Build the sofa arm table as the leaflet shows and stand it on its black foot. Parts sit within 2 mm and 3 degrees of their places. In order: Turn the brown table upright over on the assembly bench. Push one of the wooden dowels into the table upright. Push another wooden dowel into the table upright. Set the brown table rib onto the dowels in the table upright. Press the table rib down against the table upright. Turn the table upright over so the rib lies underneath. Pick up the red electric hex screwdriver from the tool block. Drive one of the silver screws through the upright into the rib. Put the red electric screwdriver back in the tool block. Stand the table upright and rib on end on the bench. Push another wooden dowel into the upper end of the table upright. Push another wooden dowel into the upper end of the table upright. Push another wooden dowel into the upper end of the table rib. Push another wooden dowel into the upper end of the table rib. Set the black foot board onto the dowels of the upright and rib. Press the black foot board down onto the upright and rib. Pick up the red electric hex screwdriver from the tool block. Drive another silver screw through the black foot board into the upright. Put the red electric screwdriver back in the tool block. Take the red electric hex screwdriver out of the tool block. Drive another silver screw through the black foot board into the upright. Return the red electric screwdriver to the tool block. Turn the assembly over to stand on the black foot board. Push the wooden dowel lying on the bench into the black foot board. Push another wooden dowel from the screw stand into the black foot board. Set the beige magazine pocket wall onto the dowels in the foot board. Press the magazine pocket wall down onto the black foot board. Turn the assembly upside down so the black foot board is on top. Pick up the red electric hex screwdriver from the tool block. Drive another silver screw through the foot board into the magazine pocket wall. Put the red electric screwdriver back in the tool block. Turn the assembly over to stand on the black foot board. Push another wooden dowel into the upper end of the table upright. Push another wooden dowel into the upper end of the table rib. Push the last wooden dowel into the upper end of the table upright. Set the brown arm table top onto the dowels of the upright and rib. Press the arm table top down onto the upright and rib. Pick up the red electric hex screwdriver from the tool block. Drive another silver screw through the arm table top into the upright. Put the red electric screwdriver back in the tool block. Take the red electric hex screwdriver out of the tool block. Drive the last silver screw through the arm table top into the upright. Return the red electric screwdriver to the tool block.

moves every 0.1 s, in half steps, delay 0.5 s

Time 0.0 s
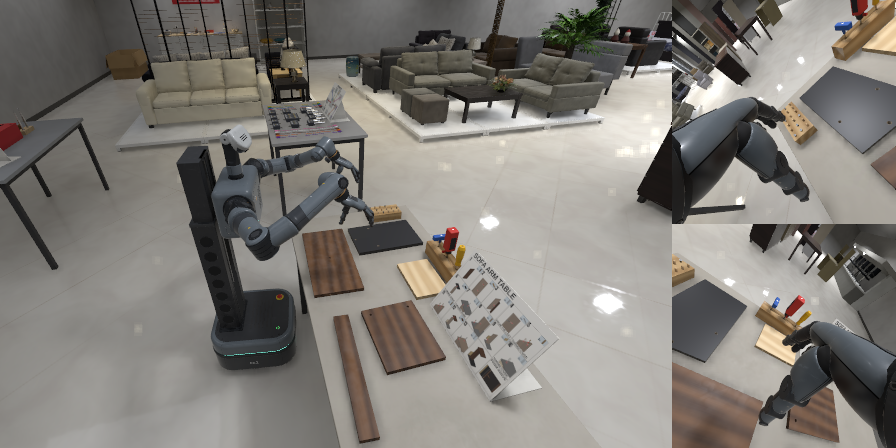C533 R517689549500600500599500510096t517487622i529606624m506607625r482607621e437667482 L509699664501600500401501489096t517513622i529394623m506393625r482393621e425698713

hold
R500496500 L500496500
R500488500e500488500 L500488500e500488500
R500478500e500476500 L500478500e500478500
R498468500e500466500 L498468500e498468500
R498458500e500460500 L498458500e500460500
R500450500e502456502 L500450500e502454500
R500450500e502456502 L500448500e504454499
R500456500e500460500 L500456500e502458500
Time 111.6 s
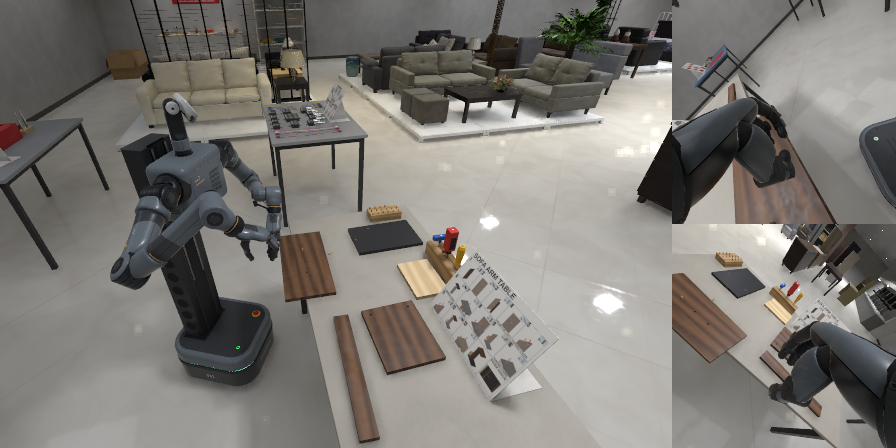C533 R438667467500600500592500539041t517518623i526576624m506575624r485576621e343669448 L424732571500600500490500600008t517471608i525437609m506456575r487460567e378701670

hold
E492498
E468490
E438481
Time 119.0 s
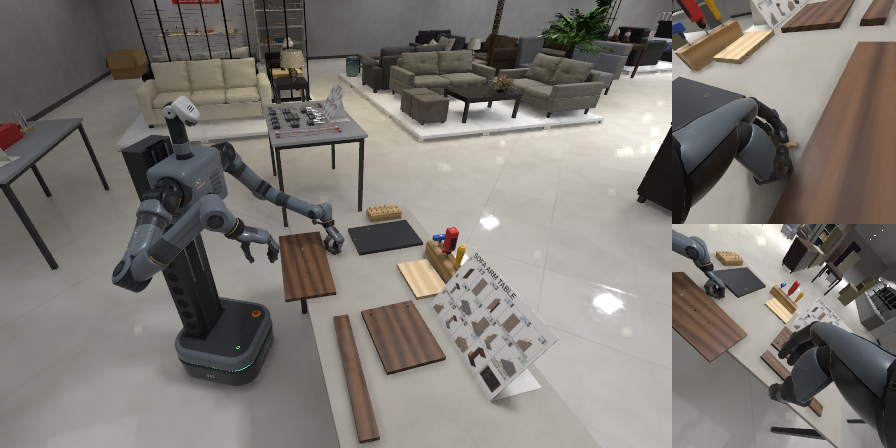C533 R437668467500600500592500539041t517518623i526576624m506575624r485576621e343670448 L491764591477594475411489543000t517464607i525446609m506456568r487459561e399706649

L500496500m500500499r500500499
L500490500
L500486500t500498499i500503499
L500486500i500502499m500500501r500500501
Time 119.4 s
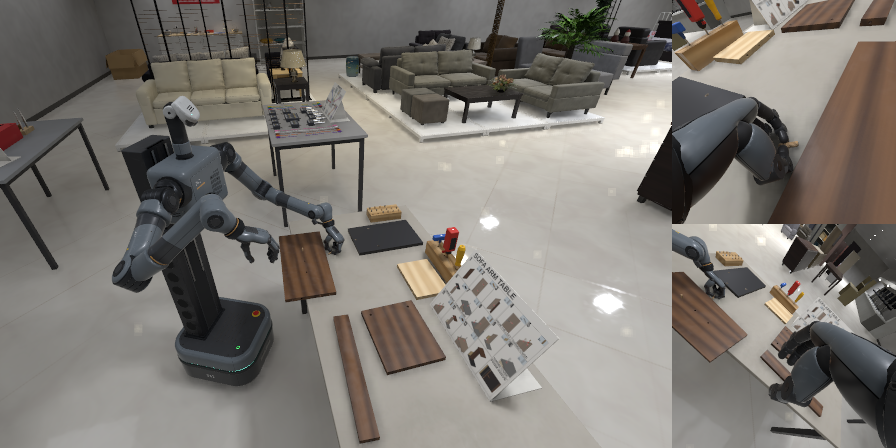C533 R437668467500600500592500539041t517518623i526576624m506575624r485576621e343670448 L491764591477594475411489543000t517464607i525447609m506456567r487458559e399706649

L500486500m500500502r500501502
L500486500m500500503
Lr500501502
hold
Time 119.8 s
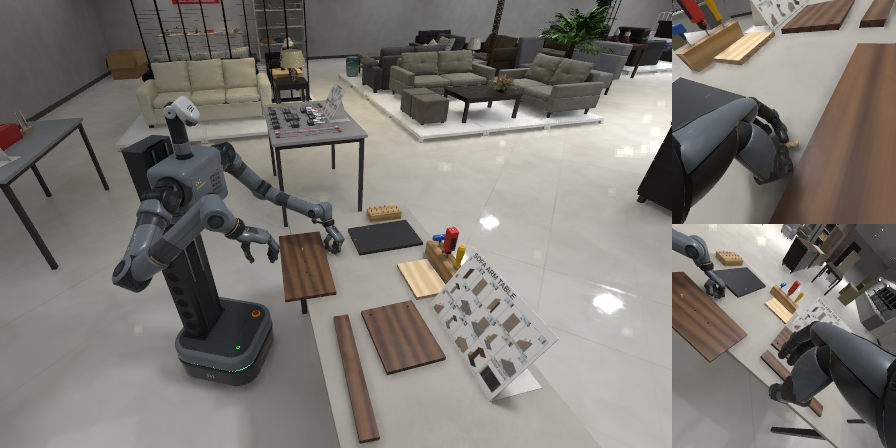C533 R438668467500600500592500539041t517518623i526576624m506575624r485576621e343670448 L491762591477594475411489543000t517464607i525446609m506456565r487458558e399706650

L500498500
L500498500
Rt500503500i500498500m500498500r500497500 L500498500
Rt500509500i499493500m500492500r501491500 L500488500
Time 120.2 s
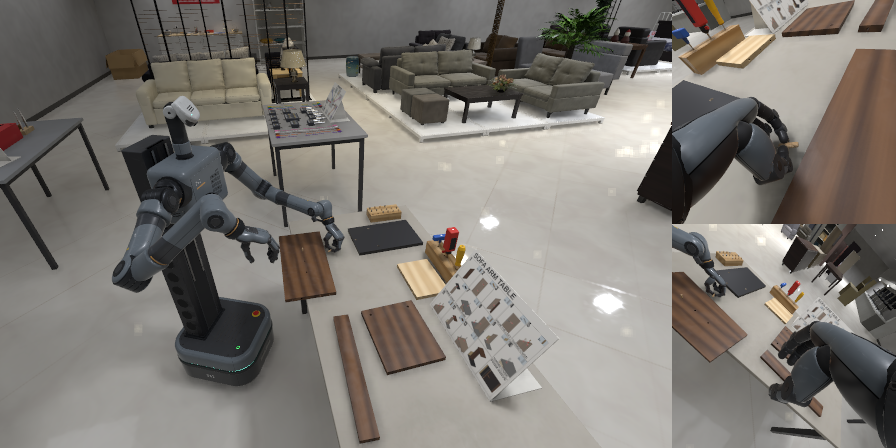C533 R437668467500600500592500539041t517518623i526576624m506575624r485576621e343670448 L491759591477594475411489543000t517464607i525447609m506456568r487459560e399705651

Rt500501500i500498500m500499500r500495500 L500474500
Rt501513498i500494500m500498500r500496500 L500470500
Rt500501500i500499500m500499500r500498500 L500470500500500498500
Rt500503500i500496500m500496500r500496500 L497468494503500494500
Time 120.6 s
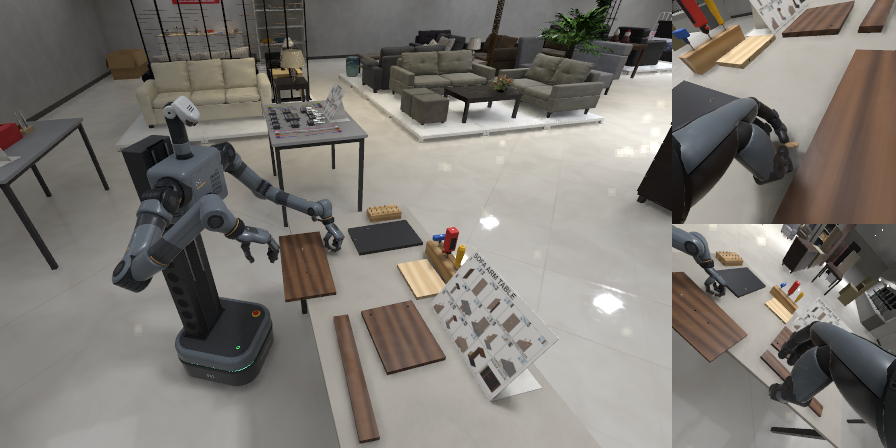C533 R437668467500600500592500539041t517518623i526576624m506575624r485576621e343670448 L491759591477594475411489543000t517464607i525447609m506456568r487459561e399705651

Rt500500501i500496500m500496500 L491470489507502491500
Rm500496500 L486474482510504485500
Rt501514496i499493498m500497499 L483478478512504481500
Rt503531488i499484495m500491497 L481482476515504480500
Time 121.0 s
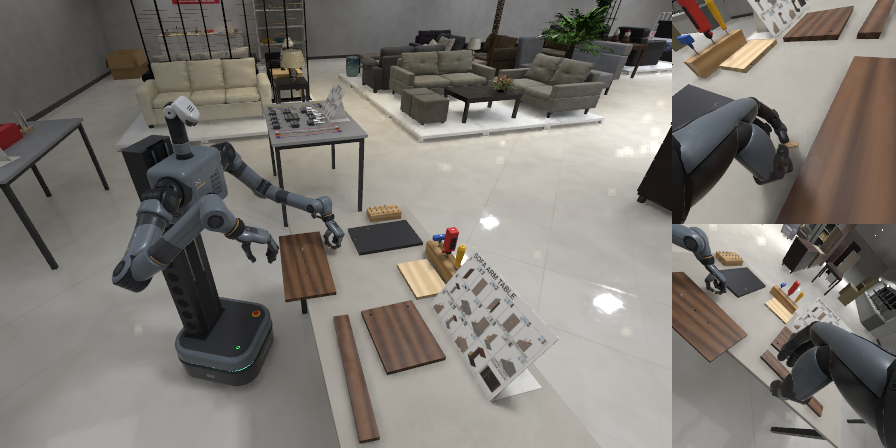C533 R437668467500600500592500539029t517526623i526570624m506572624r485570621e343670448 L491754591477594475411490543000t517464607i525447609m506456568r487459561e399705652

Rt500502499i500499500m500499500 L483486476515506480500
Rt501507498i500495499m500497500 L483488474515506480500
R503504506500498498500t499482506i501508503m500504502 L481486474515504478500
R516524532501486490500 L481488476513504477500
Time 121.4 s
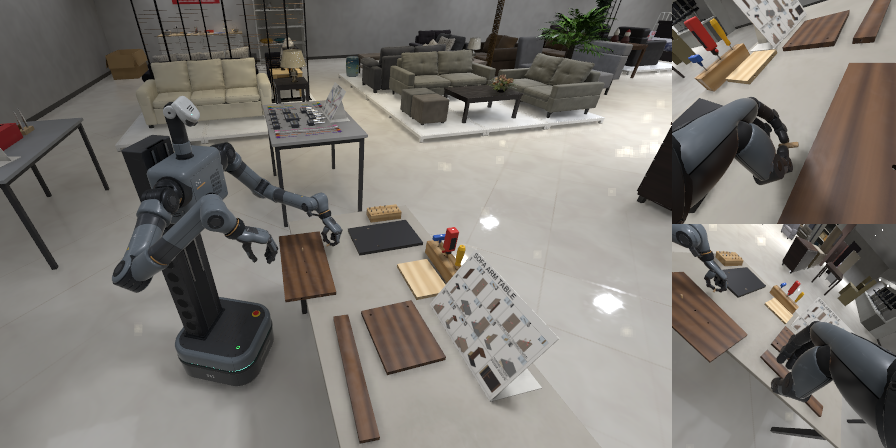C533 R437668467500600500592500539020t517529623i525565624m506567624r486566621e343670448 L489747588487598483411496545000t517464607i525447609m506456568r487459561e396706653

R529548558502474482500 L483488476513506479500
R536558571503468478500 L483488476515506480500
R537560573505466478500 L483490476515504480500
R537560573505468476500 L481490476515504478500
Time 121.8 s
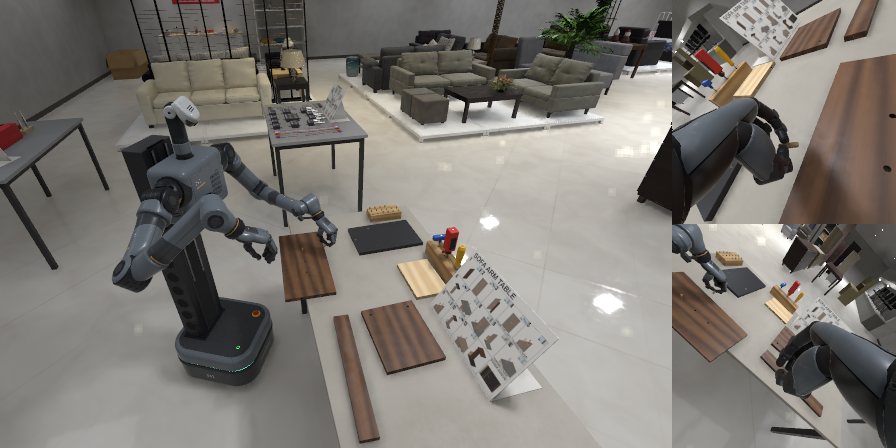C533 R438668468500600500592499540004t518540620i525559623m506563623r486566621e343671448 L485744583503600494412505548000t517464607i525447609m506456568r487459561e392708653

R537558573503468476500 L481490476515504478500
R538558571503468476500 L481490476513504479500
R538558571505468476500 L483492476513506479500
R537562573505466476500 L483494476515506478500
